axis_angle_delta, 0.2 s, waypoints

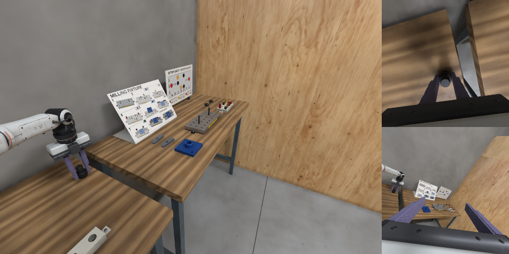R 371 -129 1395, 67 74 -7, 69 -59 42, 128. L 396 696 900, 0 0 -100, 99 -14 0, 37. Base. Head 28 28. Camera 151 43 1398, 78 41 -47, 47 -88 0

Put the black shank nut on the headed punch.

left position: 0.0 0.0 1.2; gripper: 0.0
base: 0.0 0.0 0.0
